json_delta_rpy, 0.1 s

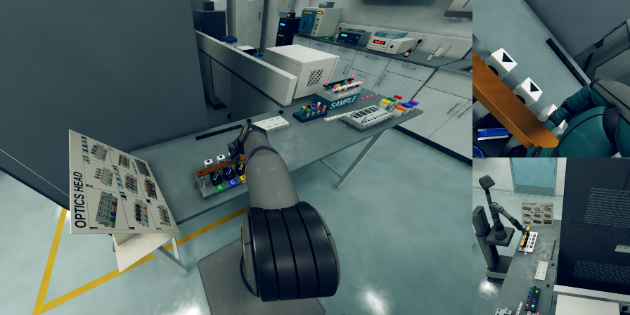R 409 -73 115, -1 -3 -100, 100 0 -1, 11, tips 14 22 104, 14 53 105, 5 38 53. Base. Camera 11 122 584, 62 -31 -72, -45 -89 0

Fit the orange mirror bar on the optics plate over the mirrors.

{"arm": {"position": {"x": -0.2, "y": -0.8, "z": -1.2}, "grip": 0.00}}
